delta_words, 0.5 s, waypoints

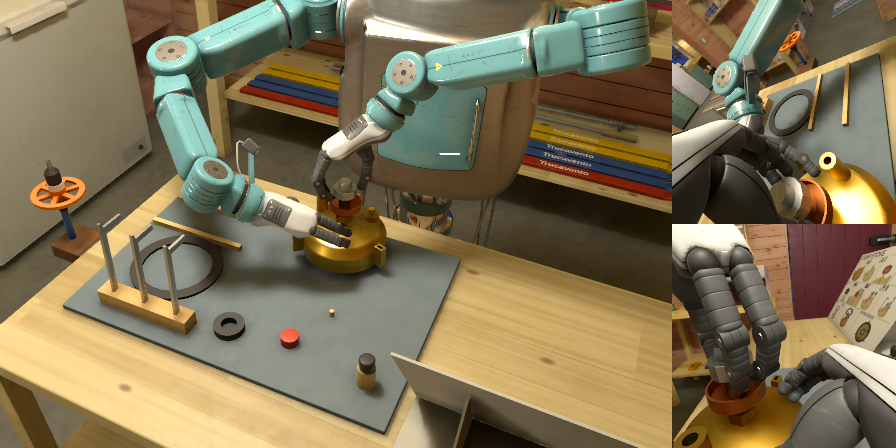R -4 706 851, 56 67 49, 71 -9 -70, 65, tips 18 7 125, 21 86 125, 6 88 124. L 23 645 883, 1 100 0, 95 -1 33, 47, tips 15 -16 124, 21 -78 125, 4 -78 125. Base. Camera 792, 1 64 77, 100 -1 0

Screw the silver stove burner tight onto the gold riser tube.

R down 4 away 1 tipaway 0 close 1t497501500i500500500m499498501 L left 3 up 1 near 1 ccw 26 tipleft 1 open 1t500501500i499500500m500500500 B500500500
